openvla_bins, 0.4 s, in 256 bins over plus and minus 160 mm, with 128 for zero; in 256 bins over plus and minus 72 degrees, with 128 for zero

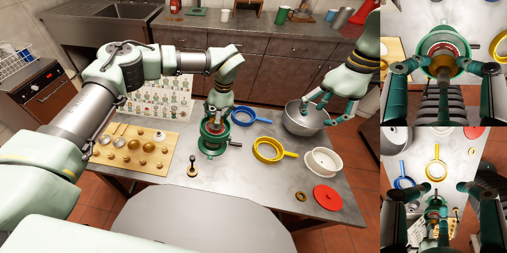R 383 -40 476, 0 64 77, -61 61 -51, 54, tips 0 -35 147, 30 17 147, -30 17 146. L 107 -32 638, 0 64 77, 94 -26 21, 53, tips 0 34 146, 30 -17 146, -30 -17 146. Base. Head 11 50. Camera 1411, 0 -64 -77

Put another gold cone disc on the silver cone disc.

128 128 128 128 128 128 97 128 128 128 128 128 128 128 128 128 128 137 138 128 128 128 68 128 128 128 128 128 128 128 128 128 128 128 128 128 128
